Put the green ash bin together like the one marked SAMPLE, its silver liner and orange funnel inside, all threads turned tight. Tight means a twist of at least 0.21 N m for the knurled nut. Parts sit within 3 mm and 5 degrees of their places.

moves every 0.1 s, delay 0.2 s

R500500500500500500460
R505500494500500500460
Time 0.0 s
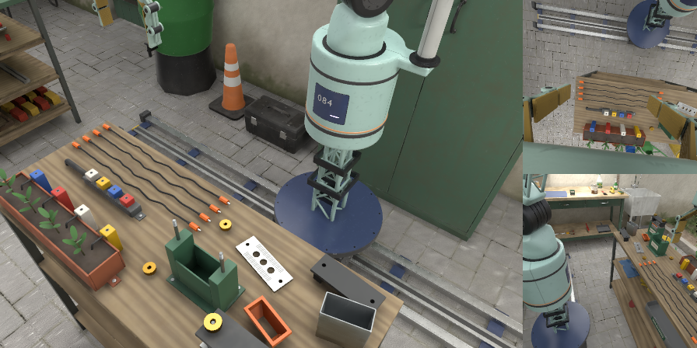C545 R420623500500600500578500438176e508465527

R513500484500499500460
R523500471500497500460
R532500460500495500460
R537500453500491500460
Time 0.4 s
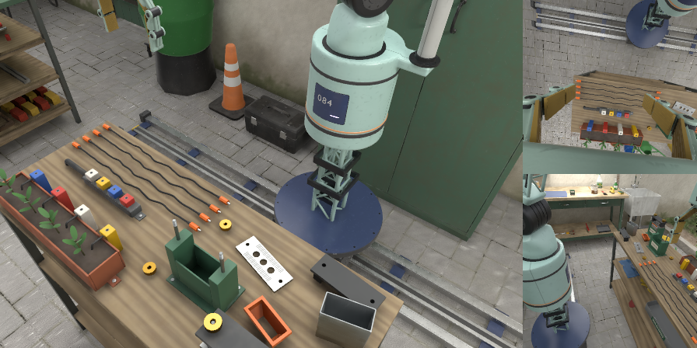C545 R424623495500600500579500439152e509464526

R539500451500487500460
R539500451499484499460
R540500451498483498469
R540501451498482498500
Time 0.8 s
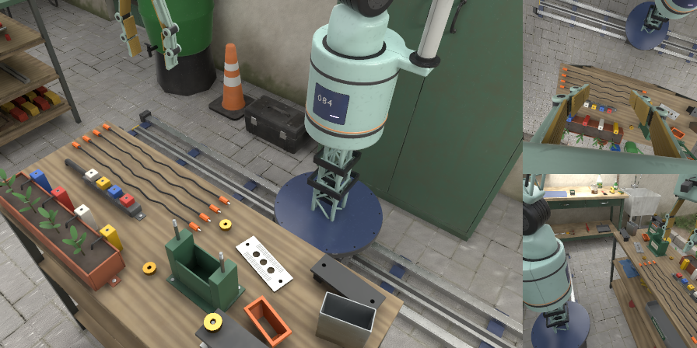C545 R440624474498600502588502452094e518462518

R539502451498482498500
R539503451498482498500
R540503451498481498500
R540503450498481498500
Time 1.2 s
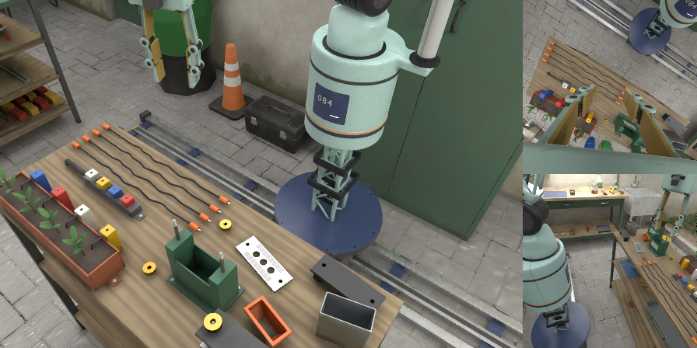C545 R459624450498600502598502480071e527462507

R540504451498482498500
R539505451498482498500
R539505451498482498500
R539506451498481498500
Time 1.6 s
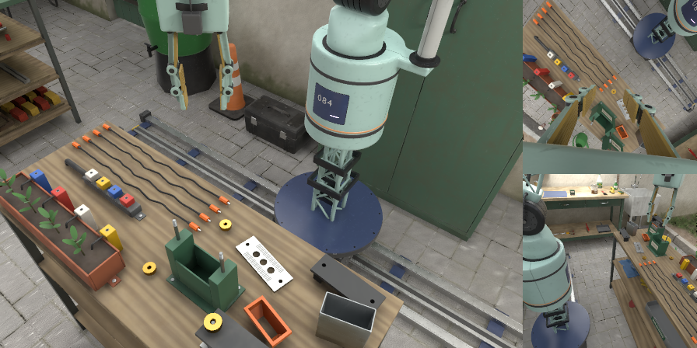C545 R474626431498600502600502505071e532463499

R539507451498481498500
R539508450498482498500
R539510450498482498500
R539510450498481498500
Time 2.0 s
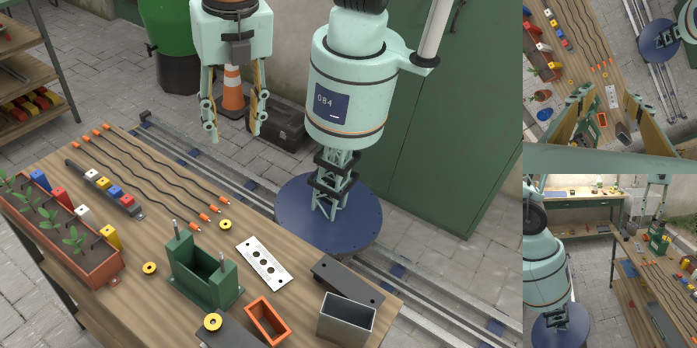C545 R491628409498600502594501533071e538466486

R539511451498481498500
R538513452498482498500
R538515452498482498500
R538518452498482498500
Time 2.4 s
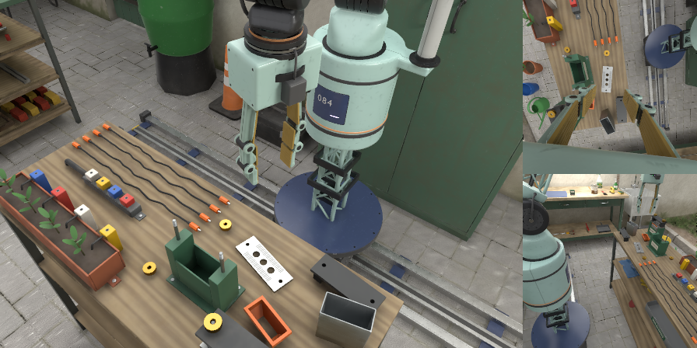C545 R508633387499600502581500558071e543472472

R537520452498482499500
R536524453498482499500
R535527455498482498500
R533533458498483498500
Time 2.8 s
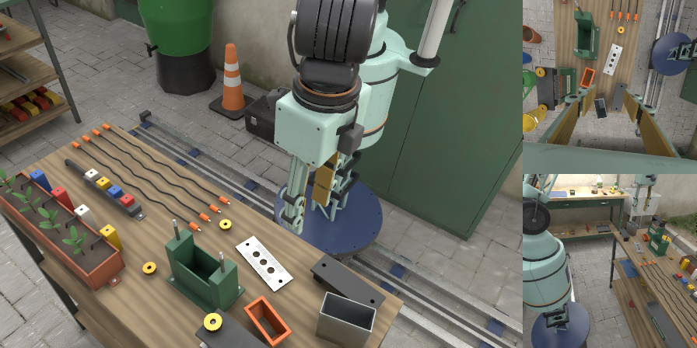C545 R527642364499600502560499580071e551483451

R530538461497486499500
R525542467497490499500
R518544477497494499500
R510540486497497499500
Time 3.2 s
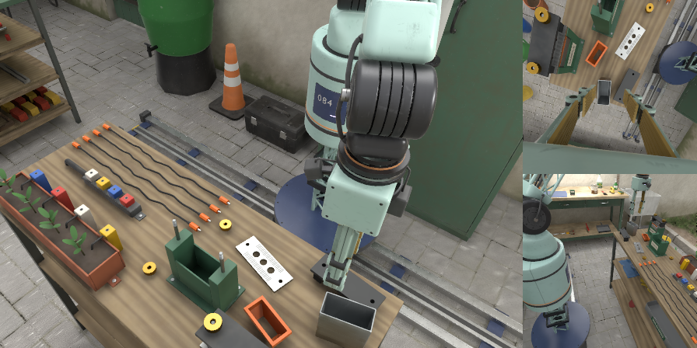C545 R539656349499600502543498590071e555494438

R504534493
R501524497
R499516499
R499508501
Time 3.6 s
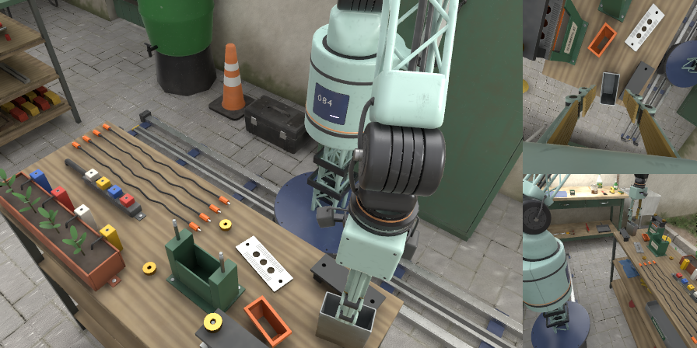C545 R543672343500600501539499592071e557505427

hold
hold
R500501500
R500509500
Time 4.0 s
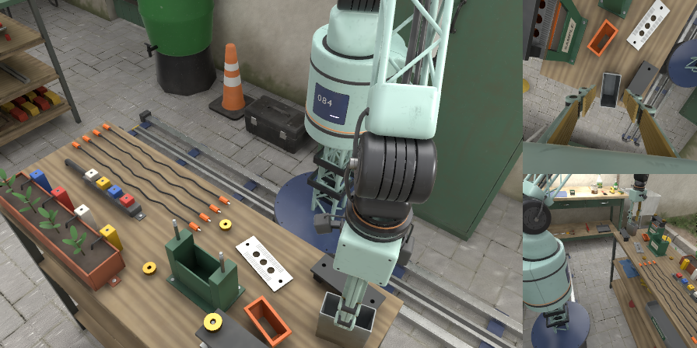C545 R543675343500600500539500592071e556507425

R501517500
R501520500
R500518499
R500513500
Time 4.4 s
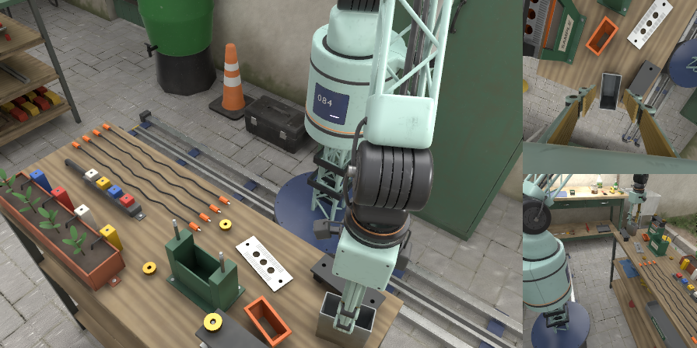C545 R543681343500600500539500592071e556510423

R500508500
hold
hold
hold
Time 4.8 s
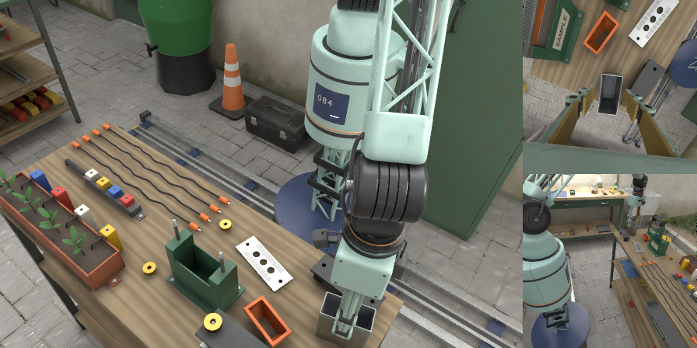C545 R543685343500600500539500592071e556512421

R500500500
R500500500500500500466
hold
hold
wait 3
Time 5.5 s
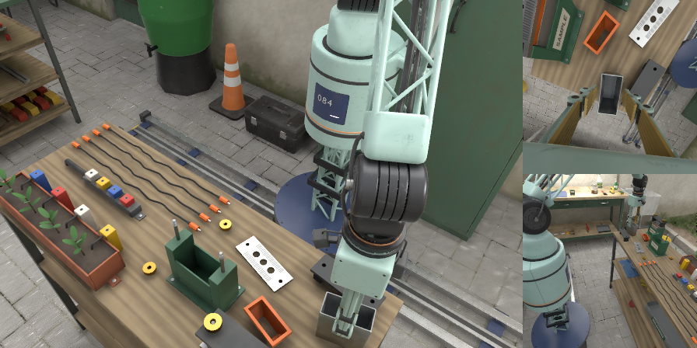C545 R543685343500600500539500592052e556512421

hold
hold
R500488500
R499473500
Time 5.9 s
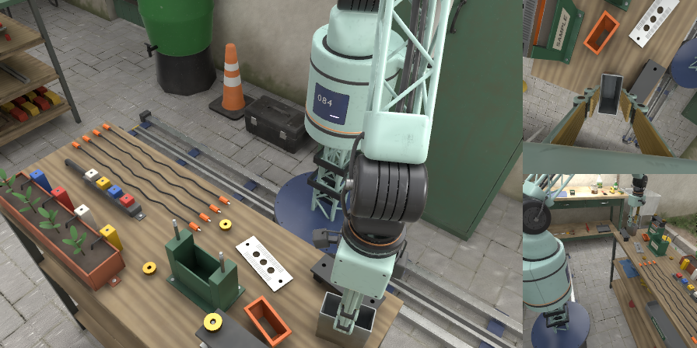C545 R544685343500600500539500592049e556512421

R497456501500501500500
R493447503500502500500
R487442506501503500500
R480442508501505500500
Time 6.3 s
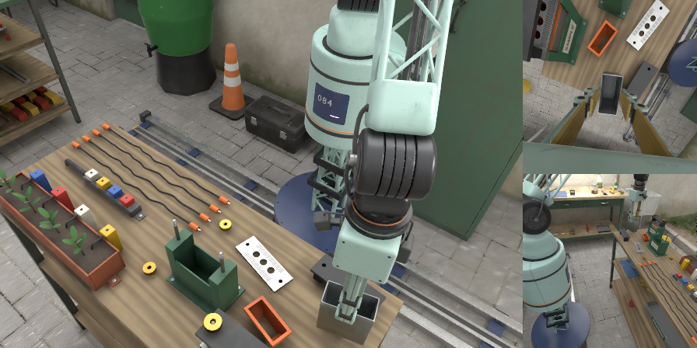C545 R543671343500600499540501591049e556506426

R472448510501505500500
R464453514501505500500
R457461517501505500500
R452467519501505500500
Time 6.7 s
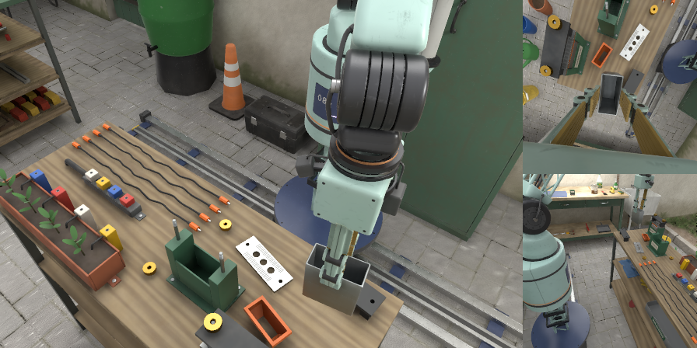C545 R530645349500600499547500588049e552491442

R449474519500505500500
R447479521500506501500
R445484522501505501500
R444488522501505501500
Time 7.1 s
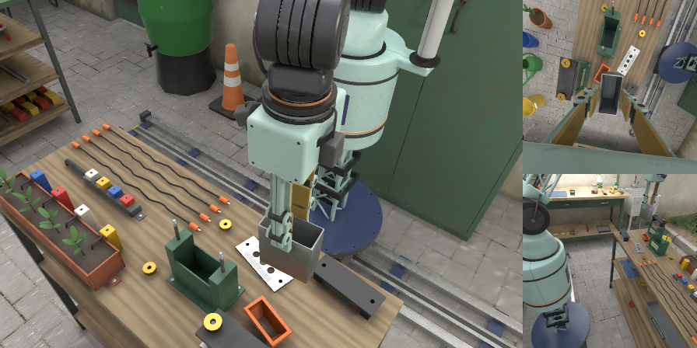C545 R508633357501600499554500584049e541485452

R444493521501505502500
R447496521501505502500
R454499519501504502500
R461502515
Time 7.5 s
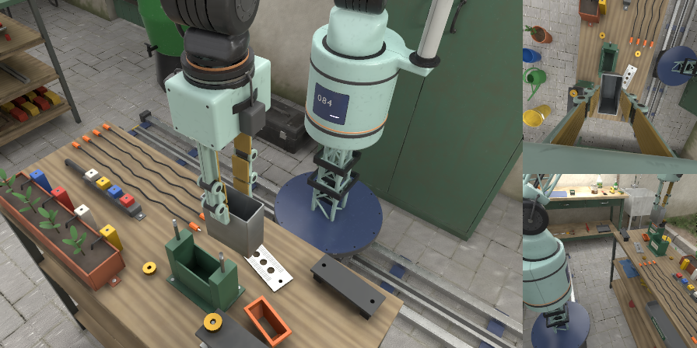C545 R484629367501600500561500580049e530484458

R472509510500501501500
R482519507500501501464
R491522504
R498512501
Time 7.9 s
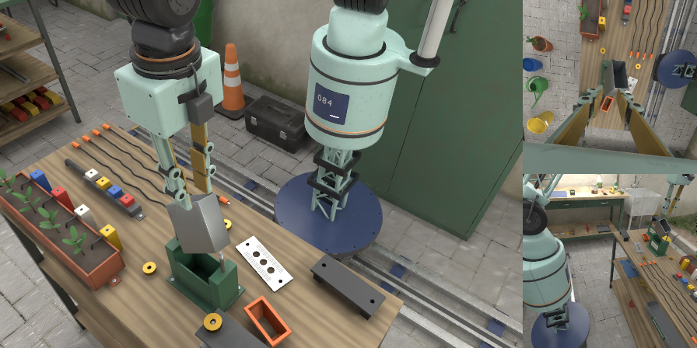C545 R471633373502600500563499578036e522487459

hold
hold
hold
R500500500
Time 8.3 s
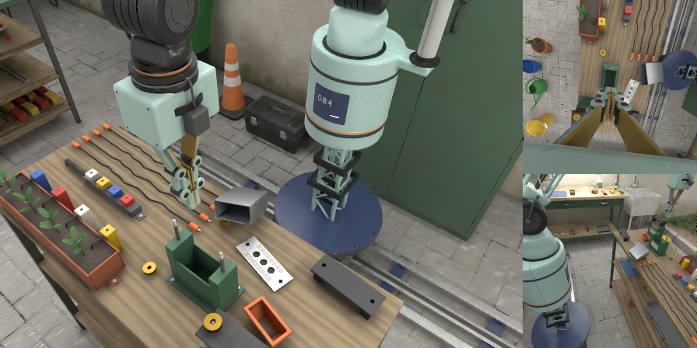C545 R470636373501600500563500578000e521488458

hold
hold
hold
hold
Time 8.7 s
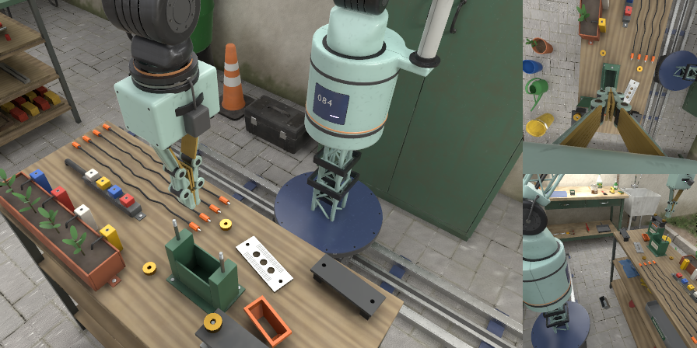C545 R470636373500600500563500578000e521487458

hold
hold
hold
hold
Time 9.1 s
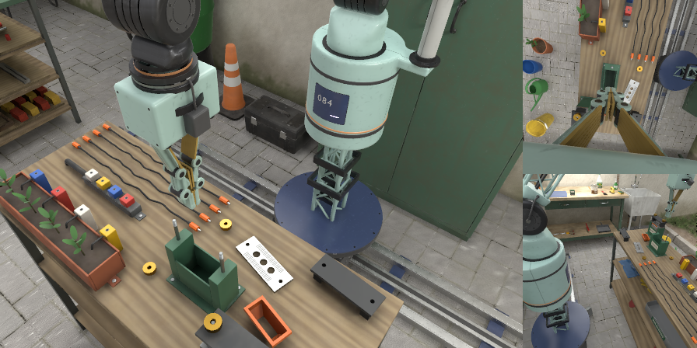C545 R470636373500600500563500578000e521487458

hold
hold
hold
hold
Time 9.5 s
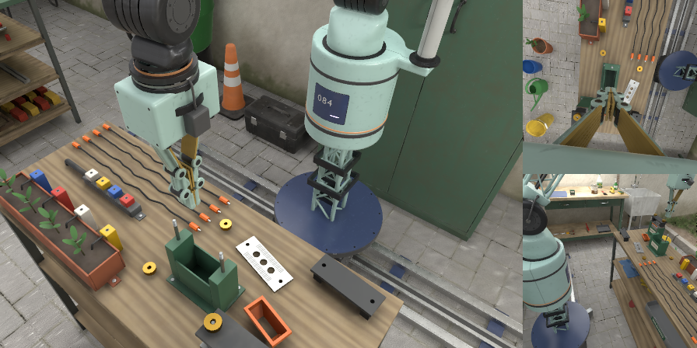C545 R470636373500600500563500578000e521487458

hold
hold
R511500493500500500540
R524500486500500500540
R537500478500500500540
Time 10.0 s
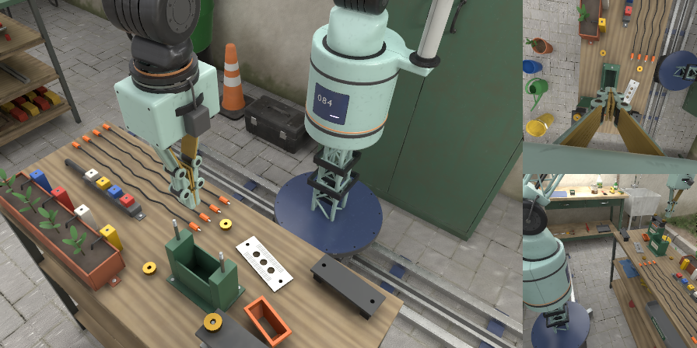C545 R470636373500600500563500578000e521487458

R546500473500500500540
R551500469500500500540
R553500468500500500540
R553500469500500499540
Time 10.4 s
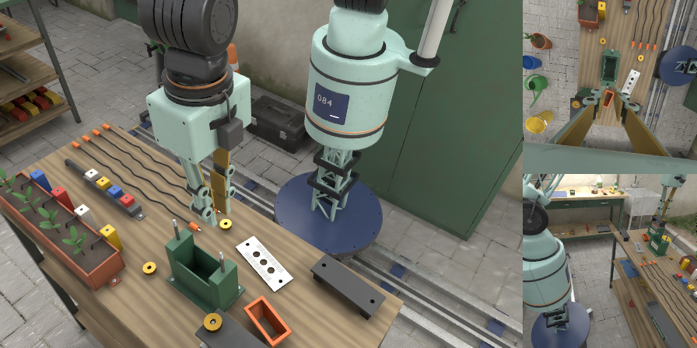C545 R488636362500600500563500578036e532488451

R554500469499500499540
R553500469499500499540
R553500469499499499540
R553501468499499499540
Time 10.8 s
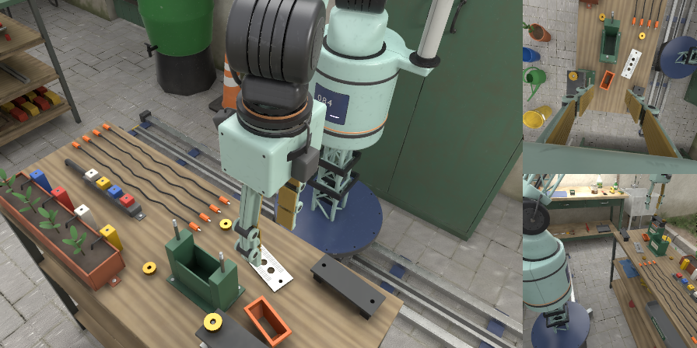C545 R508636350499600501563500578087e541490445

R553500468499500499540
R553500468499500499540
R551501469499500499532
R547501472
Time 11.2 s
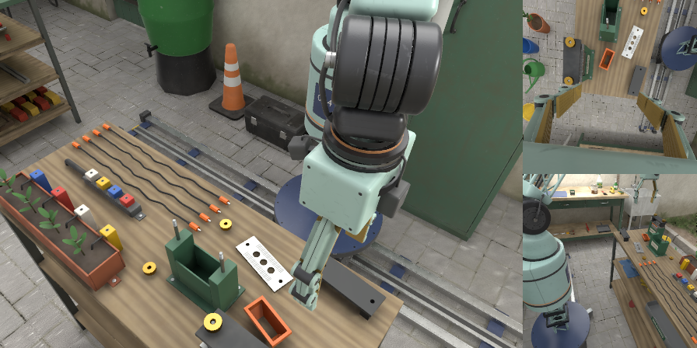C545 R532635336499600501563500578144e554495437

R541500476
R532500480
R525500485
R516500490
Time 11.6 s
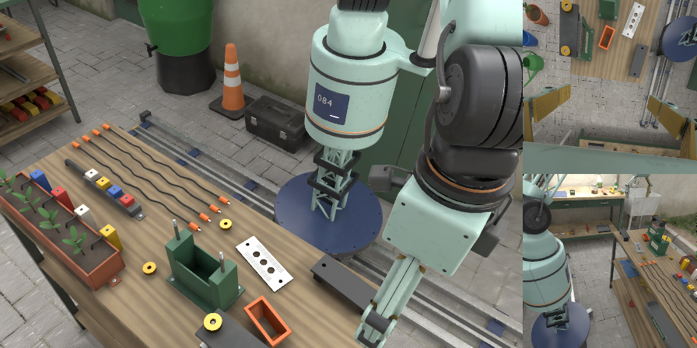C545 R553636323499600501563500578176e565502429

R510500494
R504500497
hold
hold
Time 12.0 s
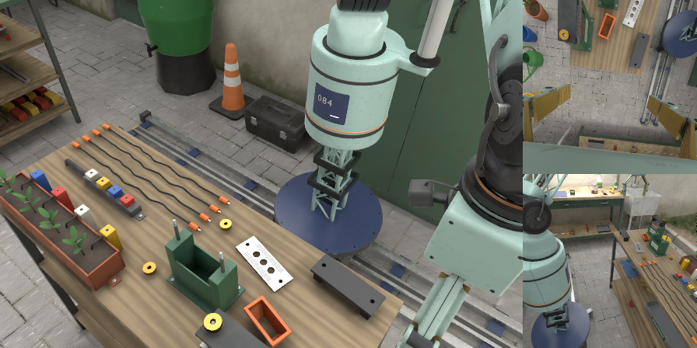C545 R561636318499600501563500578176e569505426

hold
R508500510500499499460
R518500521500498499460
R529500533499497500460
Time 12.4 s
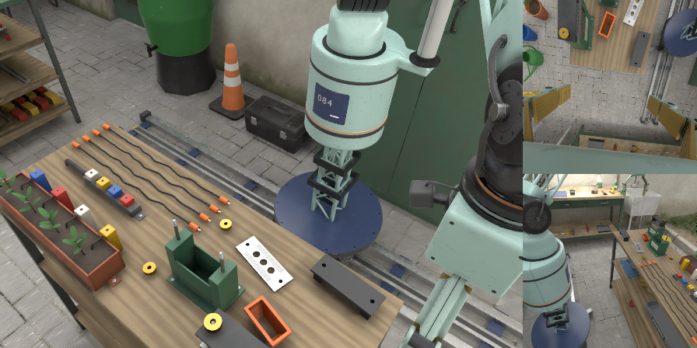C545 R562636318500600500563500578176e569505426

R537503541500494500460
R541505546501490500460
R541507546501487500460
R540510546501484500460
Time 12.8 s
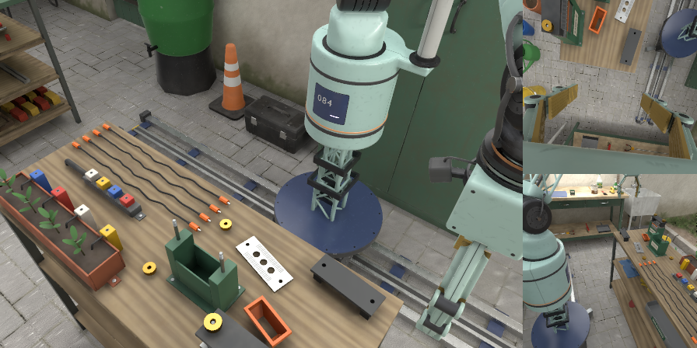C545 R576637333500600499556501583138e577492438

R541512546502483500460
R540515546503483499467
R539518545502482499500
R538523544502482499500
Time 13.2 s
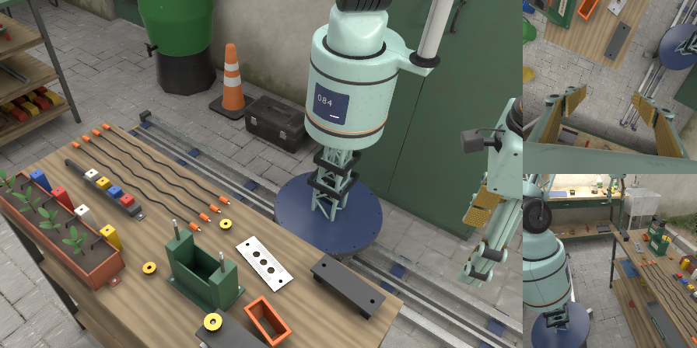C545 R594642354499600498535502594102e587483448

R538525543502482499500
R537530541502482499500
R535533540502482499500
R534537538502483499500
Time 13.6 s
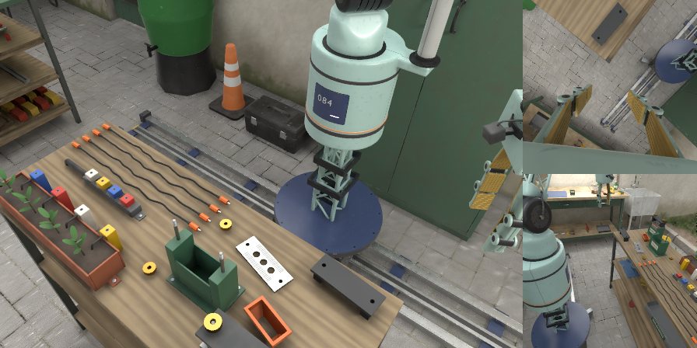C545 R611652373499600498508502600090e597481453

R532540535502483499500
R530544533502482499500
R527547531501482499500
R525550528501483499500
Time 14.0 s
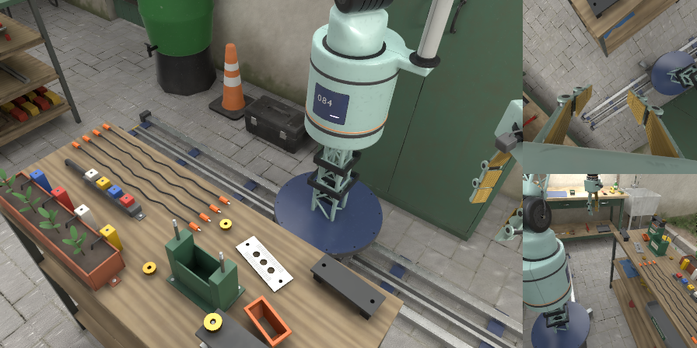C545 R624666387499600499484501599090e606484451

R523552526501483499500
R521554523501482498500
R518555521501482498500
R515557518500483499500
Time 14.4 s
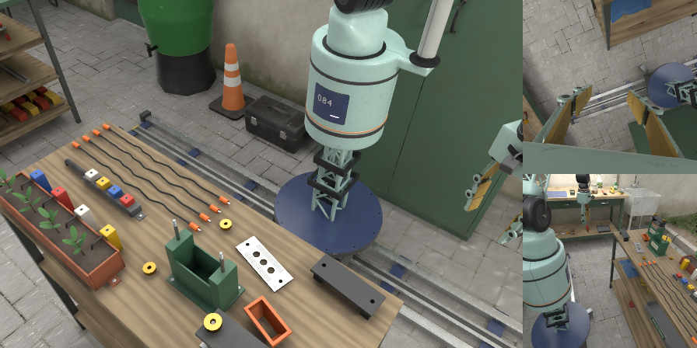C545 R635688400498600500458500591090e619495443

R514559516500483499500
R513559514500483499500
R511559511500483499500
R509561510499482499500
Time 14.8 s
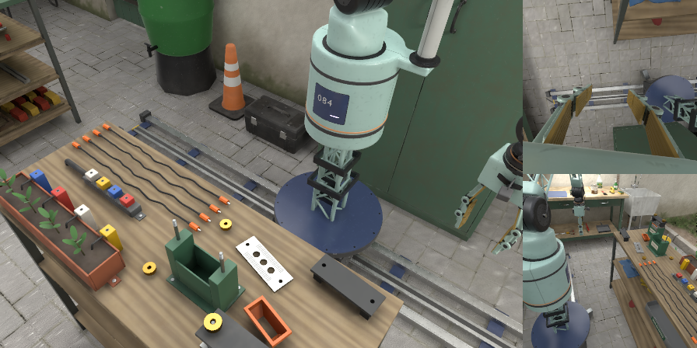C545 R643717409499600501433499574090e636519428

R507562508499483499500
R505561507499485499500
R504560505499486499500
R503555504499490499500
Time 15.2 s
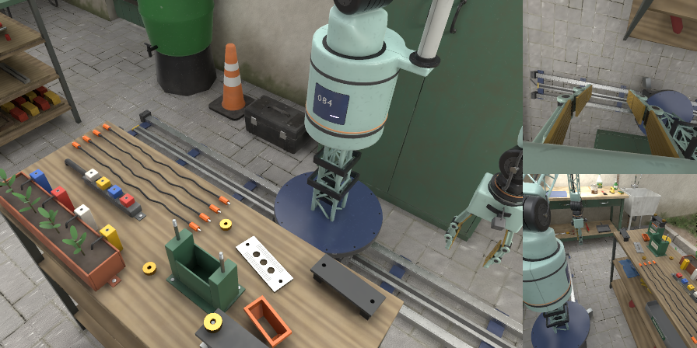C545 R647741413499600501417499556090e643538420

R502549502499493499500
R501539501
R500530500498498499500
R500520500
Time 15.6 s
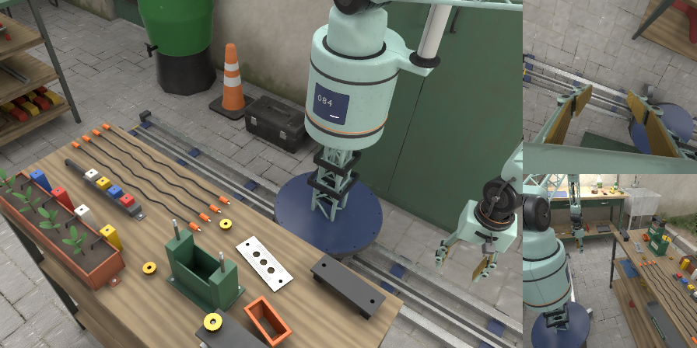C545 R648765415499600501409499541090e650563412

R500512500
hold
hold
R500500500
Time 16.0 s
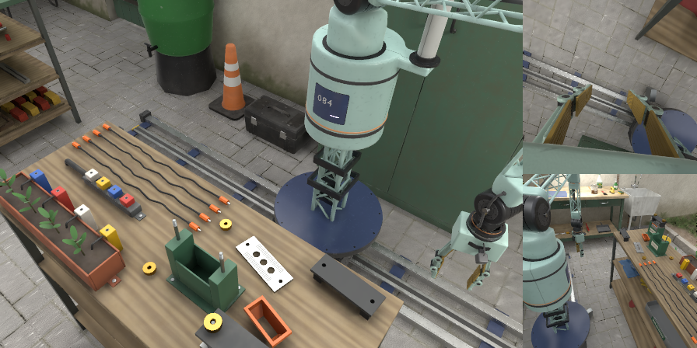C545 R648776415500600500408500540090e651573410

hold
hold
B500495500
B500487500
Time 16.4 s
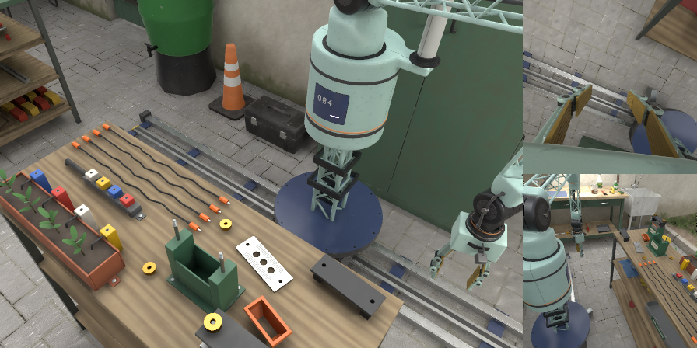C545 R648776415500600500408500540090e651573409

B500478500
B500470500
B500462500
R499500500500500500500 B500455499
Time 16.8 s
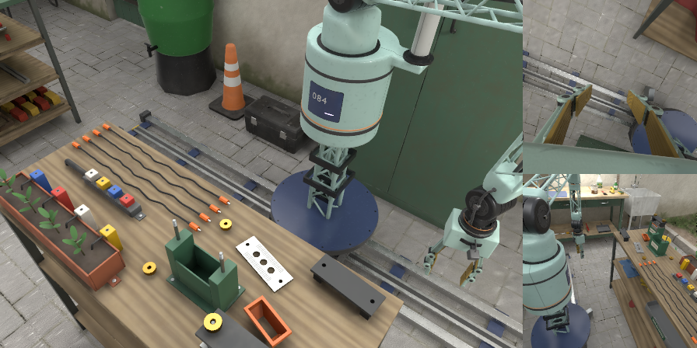C545 R642776420500600500408500540090e644573415

B500448499
B500443499
R500499501 B500440500
B500437500
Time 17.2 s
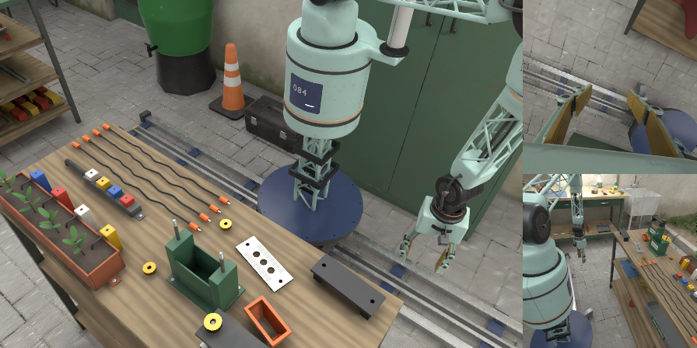C545 R626776432500600500408500540090e632573425

B500436500
B500436499
B500437499
B500440499
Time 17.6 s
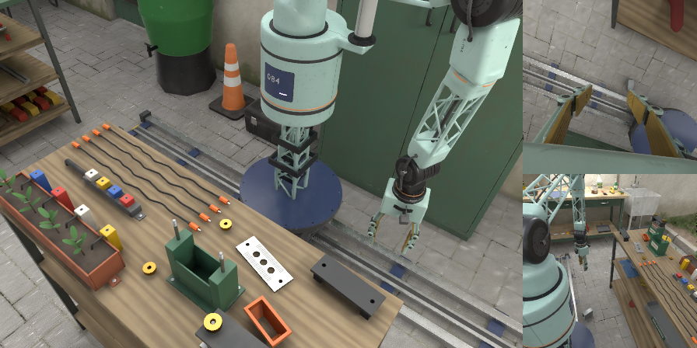C545 R604775449500600500408500540090e610573442

B500443500
B500448500
B500454500
B500462499
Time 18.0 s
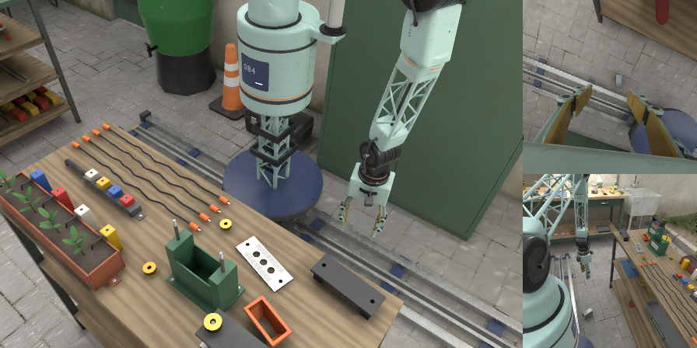C545 R584775466500600500408500540090e589573458

B500469499
B500477500
B500486500
B500495500
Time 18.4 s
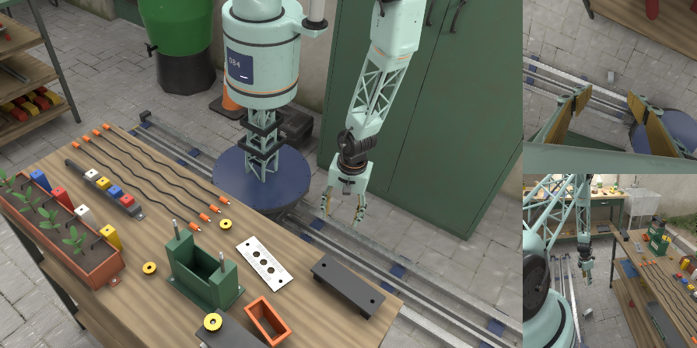C545 R571775476500600500408500540090e575573469

hold
hold
hold
hold
